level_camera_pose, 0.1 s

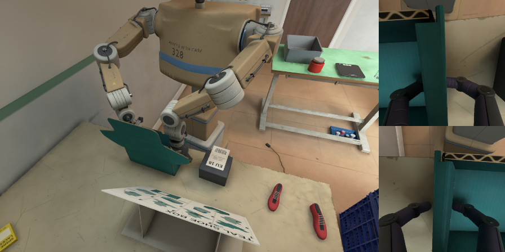R -275 714 577, 3 100 3, 93 -2 -36, 35, tips 0 -27 136, 0 25 138. L -66 720 489, 2 100 4, 92 0 -38, 4, tips 0 10 130, 0 -11 129. Base. Camera 735, -2 70 71, 100 3 0
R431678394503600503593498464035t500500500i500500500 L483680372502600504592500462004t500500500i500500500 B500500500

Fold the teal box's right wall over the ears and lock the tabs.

R433676393513599498593487465031t500500499i500496497 L484682373503600504592499462000t500492495i500513492
